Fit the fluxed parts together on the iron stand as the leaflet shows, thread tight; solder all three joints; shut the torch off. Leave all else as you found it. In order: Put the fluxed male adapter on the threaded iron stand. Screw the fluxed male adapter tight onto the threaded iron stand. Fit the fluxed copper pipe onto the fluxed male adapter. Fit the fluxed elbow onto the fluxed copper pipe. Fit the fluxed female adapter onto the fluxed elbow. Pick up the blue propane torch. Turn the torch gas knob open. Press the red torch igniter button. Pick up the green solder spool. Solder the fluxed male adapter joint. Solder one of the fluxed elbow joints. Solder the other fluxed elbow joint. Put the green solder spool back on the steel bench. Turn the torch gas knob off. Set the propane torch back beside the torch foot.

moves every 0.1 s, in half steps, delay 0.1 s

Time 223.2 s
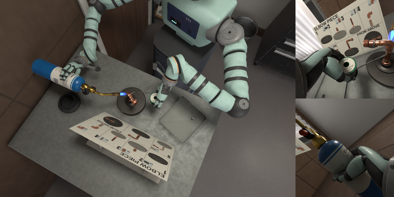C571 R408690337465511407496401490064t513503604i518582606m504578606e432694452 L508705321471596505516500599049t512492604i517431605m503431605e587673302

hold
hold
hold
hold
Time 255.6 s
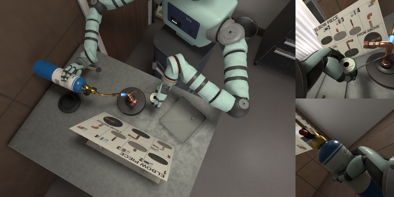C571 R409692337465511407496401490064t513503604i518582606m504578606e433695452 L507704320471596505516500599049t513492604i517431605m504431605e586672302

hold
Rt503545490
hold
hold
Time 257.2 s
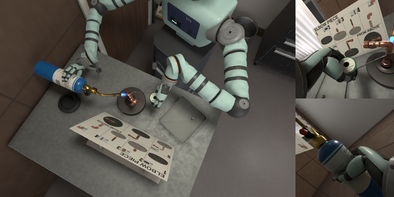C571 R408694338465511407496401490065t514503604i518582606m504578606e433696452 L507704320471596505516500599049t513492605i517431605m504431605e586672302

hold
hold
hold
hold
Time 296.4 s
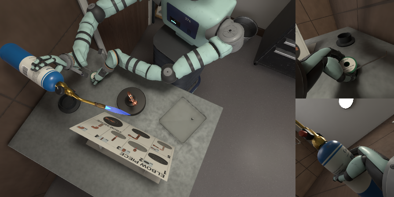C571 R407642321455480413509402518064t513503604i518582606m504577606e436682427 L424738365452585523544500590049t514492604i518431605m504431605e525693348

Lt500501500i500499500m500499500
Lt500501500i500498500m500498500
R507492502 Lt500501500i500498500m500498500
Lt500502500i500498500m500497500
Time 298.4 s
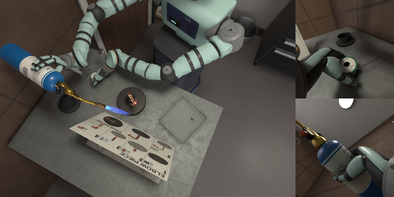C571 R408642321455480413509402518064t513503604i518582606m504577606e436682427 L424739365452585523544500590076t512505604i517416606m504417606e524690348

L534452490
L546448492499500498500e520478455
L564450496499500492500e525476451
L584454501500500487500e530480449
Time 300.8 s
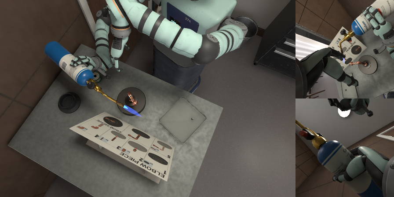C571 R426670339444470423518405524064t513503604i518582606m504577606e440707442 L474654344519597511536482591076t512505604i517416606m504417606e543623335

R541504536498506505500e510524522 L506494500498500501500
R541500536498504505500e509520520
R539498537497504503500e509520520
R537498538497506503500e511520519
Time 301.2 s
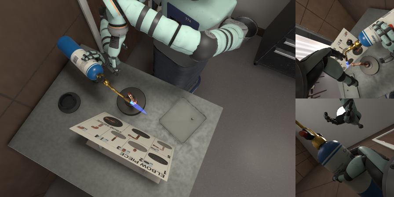C571 R434673348441467426521406526064t514503604i518582606m504577606e443713448 L473652344520597510536483592076t512505604i517416606m504417606e542622336

R537498538497506503500e512520521
R540496539497504503500e512518521
R542496538497504503500e514518520
R539498537497504503500e516520520
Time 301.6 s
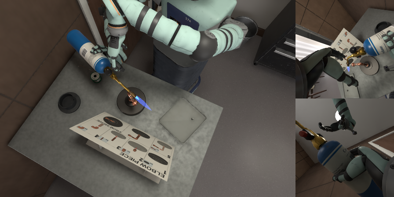C571 R442674357439464429524407527064t514503604i518582606m504577606e446718453 L473652344520597510536483592076t512505604i517416606m504417606e542622336

R536498536497504503500e515518518
R536498534497504503500e513516517
R528496524499504503500e510512511
R514494510e503504503
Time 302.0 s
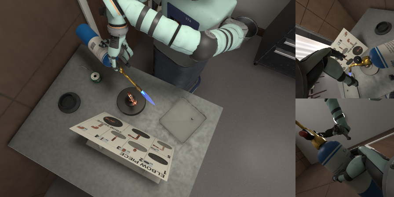C571 R450675365437461432526408528064t514503604i518582606m504577606e449722459 L473652344520598510536483592076t512505604i517416606m504417606e542622336

Re499498498 L504496501
hold
hold
R504492501500500500500
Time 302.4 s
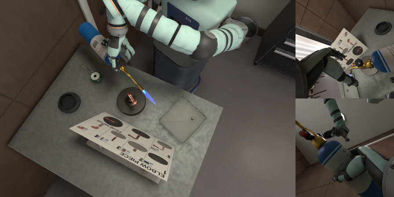C571 R451675366437461433527408528064t514503604i518582606m504577606e450723459 L473652344520598510536483592076t512505604i517416606m504417606e542622336

hold
hold
hold
R504494499 L506496500
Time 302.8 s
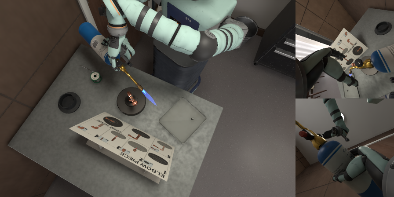C571 R451675366437461433527408529064t513503604i518582606m504577606e450723459 L473652344520598510536483592076t512505604i517416606m504417606e542622336

hold
R504494499
L504496501
hold
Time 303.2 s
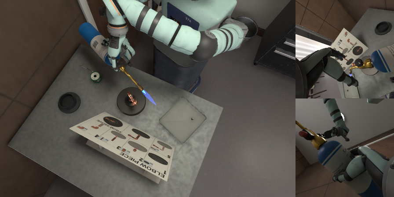C571 R451675366437461433527408529064t513503604i518582606m504577606e450723459 L473652344520598510536483592076t512505604i517416606m504417606e542622336

R503492501 L503498501498498501500t500497500i500501500m500502500
L494510502496492501500t500491500i500507500m500508500
L484522504494486500500t500488500i500510500m500511500
L480528503491484499500t500490500i500509499m500511500
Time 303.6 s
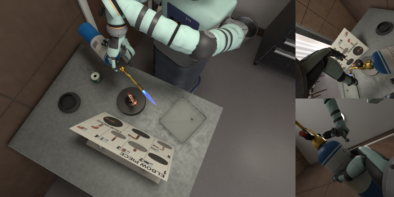C571 R451675366437461433527408529064t513503604i518582606m504577606e450723459 L472653343519598509534484593069t513501605i517419606m504419606e541623337

L480528503489482500500t500495500i500507499m500505500e473506531
L491526503492484501500t500497500i500503500m500503500e483502523
L503522503496490501500t500496500
L509520501498492501500t501489499i500505500m500504499
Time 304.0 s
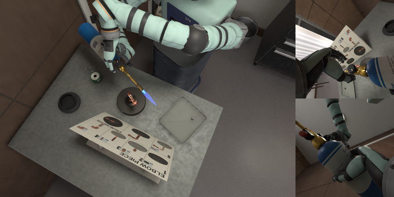C571 R451675366437461433527408529064t513503604i518582606m504577606e450724459 L467660344519598506521490597050t513492605i517429605m504429606e536623343

L509516501498492501500t500498500i500502500m500501500
L507508502t500503500
L505500502500498500500i500498500
hold
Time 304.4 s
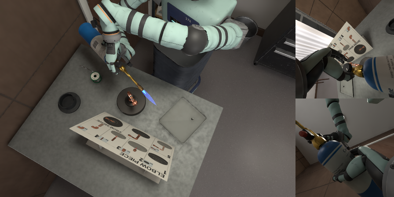C571 R451675366437461433527408529064t514503604i518582606m504577606e450724459 L468664344519598505516492598044t513488604i517432606m504431605e536624343

hold
hold
Lt500497500i500502500m500503500
Rt501545489m502485498 Lt500494500i500505500m500505500
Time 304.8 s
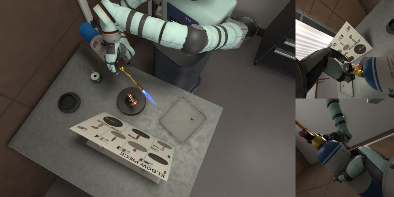C571 R451675366437461433527408529064t513503604i518582606m504577606e450724459 L468664344519598505516491598047t513490604i517430605m504431606e536624343

Lm500505500
Lt500495500i500505500m500505500
Lt500496500i500505500m500506500
Lt500496500i500505500m500506500
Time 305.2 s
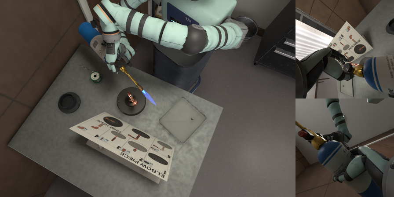C571 R451675366437461433527408529064t512503604i518582606m505577606e450724459 L468664344519598506516491598036t513485604i517435605m504436606e536624343

Lt500496500i501506500m500506500
Lt500496500i501506500m500506500
Rt503545490 Lt500501500i500506500m500506500
Li500506500m500501500
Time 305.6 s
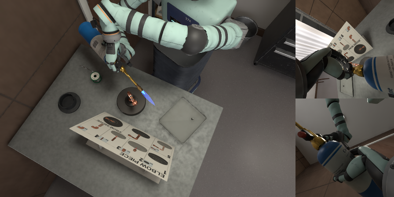C571 R451675366437461433527408529064t512503604i519582606m505578606e450724459 L468664344519598506516491598026t513481605i518442606m504443606e536624343

Lt500495499i500502499m500502499
Lt501487497i500504498m500503498
Lt501481496i499508497m500505498
Lt501482496i499510497
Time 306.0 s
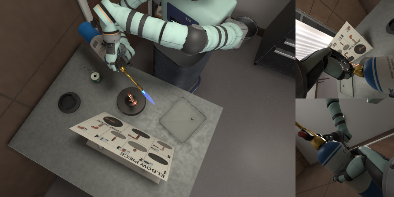C571 R451675366437461433527408529064t512503604i518582606m505577606e450724459 L468664344519598506516491598024t513481604i518445605m504445606e536624343

Rt504545490i498484502 Lm500506498
hold
Lt500489497i500507498m500505498
hold
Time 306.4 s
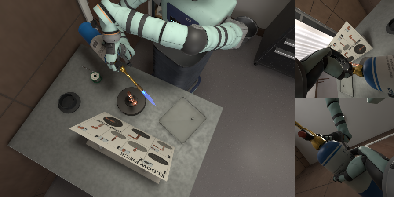C571 R451675366437461433527408529064t513503604i518582606m505577606e450724459 L468664344519598506516491598022t513480604i518445605m504445605e536624343

hold
hold
L504498501501506502500
L504498501507534502500
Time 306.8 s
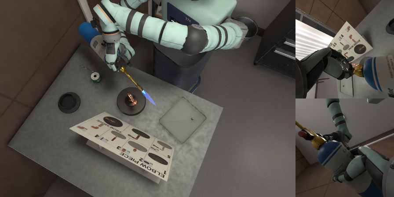C571 R451675366437461433527408529064t513503604i518582606m505577606e450724459 L468664344519598506516491598023t513480604i518445605m503445605e536624343

L505496502512566504500
L507496502515578505500t500487497e525562423
L509496501515580505500t500486497i499508498
L507498502517580505500t500484496i499509497m500506498
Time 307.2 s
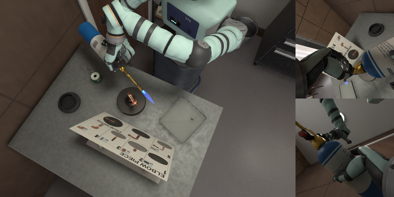C571 R451675366437461433527408529064t513503604i518582606m505577606e450723459 L468664344519598505554485583023t513480604i518445605m503445605e540632331

L505498502517580505500t500483496i499510497e511586454
L505498502515580505500
L504498501517580505500i500510497
L506496500517582505500
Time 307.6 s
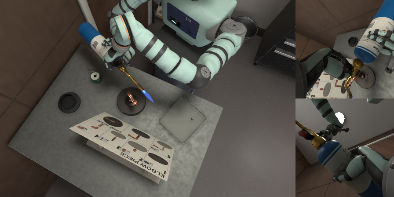C571 R451675366437461433527408528064t513503604i518582606m505577606e450724459 L468664345519598505592481534022t513480604i517445605m503445605e543648321

L509498501515582505500e485558501
L507498502515580505500e479548512
L506498500516580503500
L506498500516582503500
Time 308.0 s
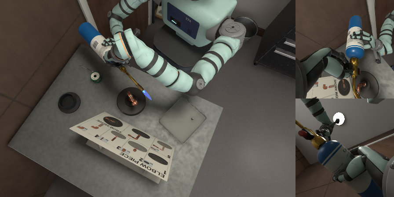C571 R451675366437461433527408528064t514503604i518582606m505577606e450723459 L469664344518598505595484472022t514479604i518444605m503445605e540659320

L504498501515582505500t498485496i499512497
L504498501515580505500
L506498500514574503500
L507496502508546504500
